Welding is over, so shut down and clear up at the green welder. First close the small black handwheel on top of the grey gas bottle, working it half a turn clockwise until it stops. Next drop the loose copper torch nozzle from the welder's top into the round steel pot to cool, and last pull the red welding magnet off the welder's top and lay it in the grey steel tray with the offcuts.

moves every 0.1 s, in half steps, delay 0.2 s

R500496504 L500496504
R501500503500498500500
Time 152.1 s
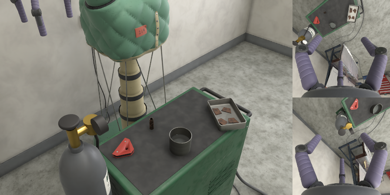C538 R442558393500600500575500566102e424476477 L544542447500600500575500566102e534480535

R501506498500494500495
R503516493500486500500
R504530484500478500492
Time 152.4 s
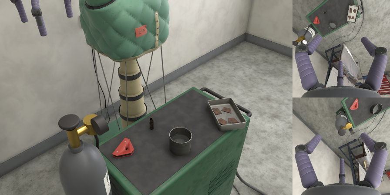C538 R442558393500600500575500566102e424476477 L544542447500600501575500566102e534480535

R506544479500468500500
R507556473500460500495
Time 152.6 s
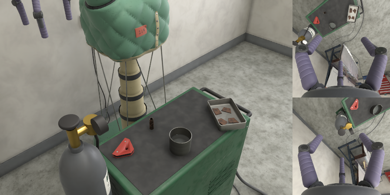C538 R442559392500600500573500568097e424477476 L544542447500600501575500566102e534480535

R508566469498454499500 L500498504
R508570464498452499495
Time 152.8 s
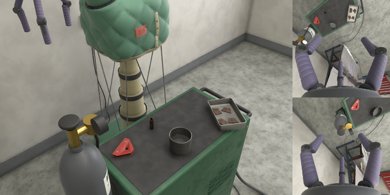C538 R443562390500600500568500574092e425479474 L544542447500600501575500566102e534480535

R509576467498452499500
R509584467498452499497
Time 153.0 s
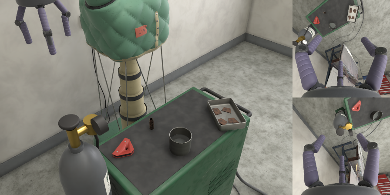C538 R444569387500600500556500583085e426483468 L544542447500600500575500566102e534480535

R508592469498454499500
R506602468500458500500
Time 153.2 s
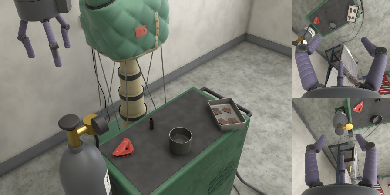C538 R444575384500600500544499590080e427487465 L544542447500600500575500566102e534480535

R506604474497464501500
R506602481497472501500
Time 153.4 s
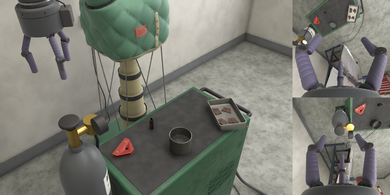C538 R445583381501600500532499595079e428492461 L544542447500600500575500566102e534480535

R504586489498480499500
R502566494500486500497
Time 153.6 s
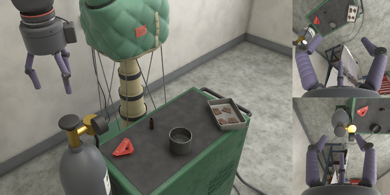C538 R445592378500600500523499597079e429496457 L544542447500600500575500566102e534480535

R501540498
R500520500
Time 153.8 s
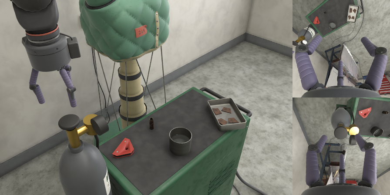C538 R446599377500600501517499598079e429500455 L544542447500600501575500566102e534480535

hold
hold
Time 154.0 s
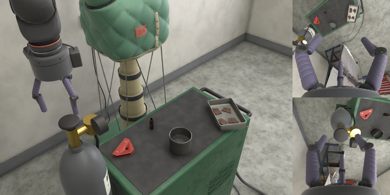C538 R446603377500600501515499599079e430502454 L544542447500600500575500566102e534480535

hold
hold
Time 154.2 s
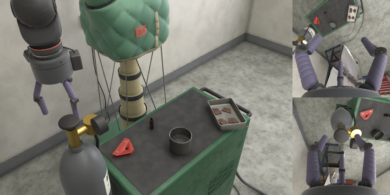C538 R446603377500600501515499599076e430502454 L544542447500600501575500566102e534480535

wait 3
R500494504
R501492507
hold
hold
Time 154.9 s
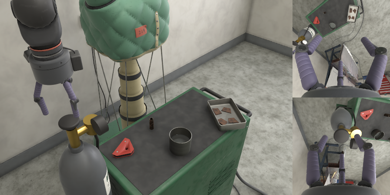C538 R446603377500600501515499599076e430502454 L544542447500600501575500566102e534480535

R500494504
hold
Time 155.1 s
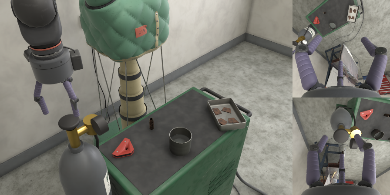C538 R446603377500600501515499599076e430501454 L544542447500600501575500566102e534480535

hold
R499514502
R499534502498500499500
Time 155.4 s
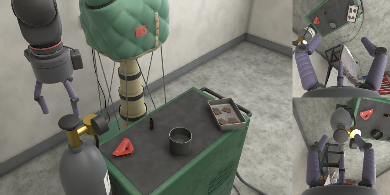C538 R446603377500600501515499599076e430501454 L544542447500600501575500566102e534480535

R501554503
R501562503
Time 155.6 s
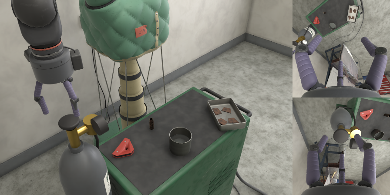C538 R446605377500600500515500599076e430502453 L544542447500600500575500566102e534480535

R501558503
R499548502
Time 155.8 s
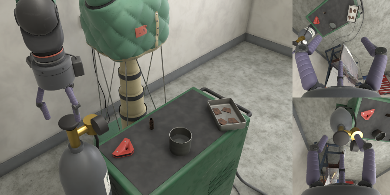C538 R446610377500600500515500599076e430505452 L544542447500600501575500566102e534480535

R499530502
hold
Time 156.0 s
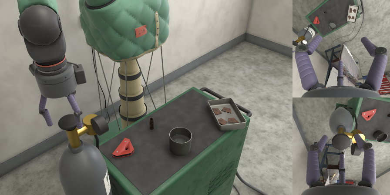C538 R446615377500600500515500599076e430507451 L544542447500600501575500566102e534480535

hold
R500498504499500502462
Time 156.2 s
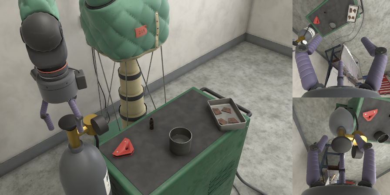C538 R446617377500600500515500599076e430509450 L544542447500600501575500566102e534480535

R500496504
hold
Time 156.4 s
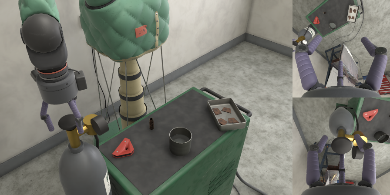C538 R446617377500600500515500599076e430509450 L544542447500600501575500566102e534480535

hold
hold
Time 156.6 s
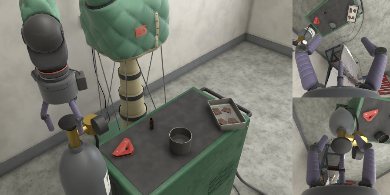C538 R446617377500600500515500599072e430509450 L544542447500600501575500566102e534480535

hold
hold
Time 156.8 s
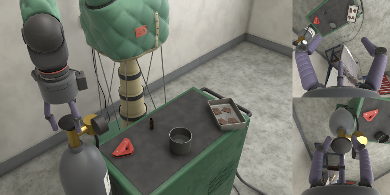C538 R446617377500600500515500599053e430509450 L544542447500600501575500566102e534480535

hold
R499496502498504499500
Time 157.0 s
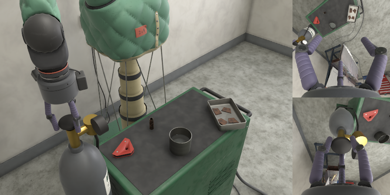C538 R446617377500600500515500599052e430509450 L544542447500600501575500566102e534480535

R499496502498524499500
R499496502498550499500
R499496502498588499500
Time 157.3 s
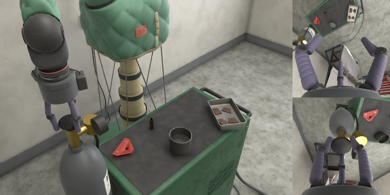C538 R446617377500600500515500599052e430509450 L544542447500600501575500566102e534480535

R499496502500616500500
R499496502500636500500
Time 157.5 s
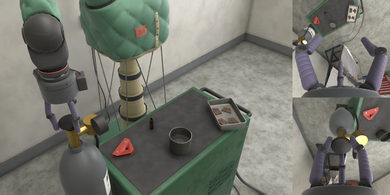C538 R446617377500600500524500597052e430509450 L544542447500600501575500566102e534480535

R499496502500644500500
R499496502498648499500
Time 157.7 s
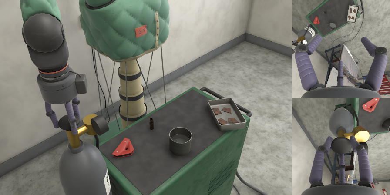C538 R446617377500600500549500587052e430509450 L544542447500600501575500566102e534480535

R499496502498648499500
R499496502498648499500
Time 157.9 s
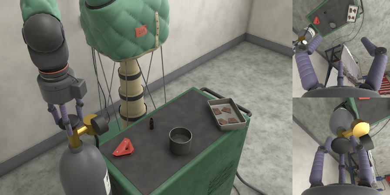C538 R446617377500600500578500563052e430509450 L544542447500600501575500566102e534480535

R499496502498648499500
R499496502500650500500
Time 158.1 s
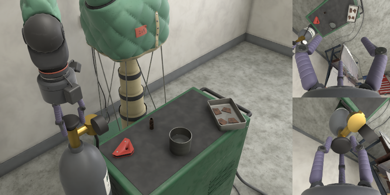C538 R446617377500600500598500518052e430509450 L544542447500600501575500566102e534480535

R499496502500650500500
R499496502500650500500
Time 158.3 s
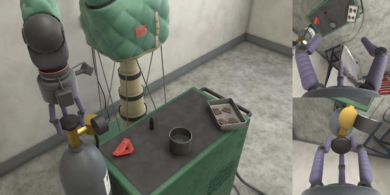C538 R446617377500600500598500478052e430510450 L544542447500600501575500566102e534480535

R499496502499648502500
R499496502499648502500
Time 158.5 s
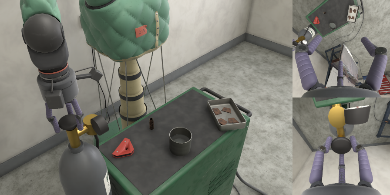C538 R446617377500600500581500442052e431510451 L544542447500600501575500566102e534480535

R499496502499646502500
R499496502499634502500
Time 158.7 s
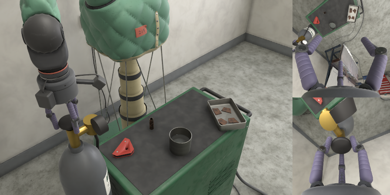C538 R446617377500600501553500415052e431510451 L544542447500600501575500566102e534480535

R499496504499618502500
R499496504500594500500
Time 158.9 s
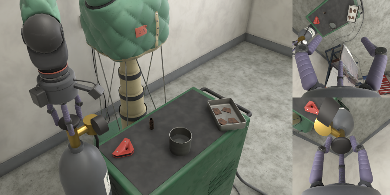C538 R446617377500600500516500401052e431510451 L544542447500600501575500566102e534480535

R499496504500572500500
R499496504500548500500
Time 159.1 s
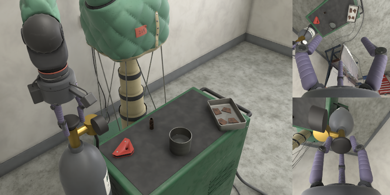C538 R446617377500600500485500401052e431511451 L544542447500600501575500566102e534480535

hold
R499496502499518502500
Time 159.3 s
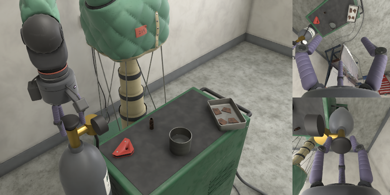C538 R446617377501600501470501405053e430511451 L544542447500600501575500566102e534480535

hold
hold
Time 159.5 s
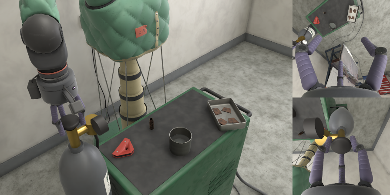C538 R446617377501600501465501406053e430511451 L544542447500600501575500566102e534480535

hold
R499496502499510502517
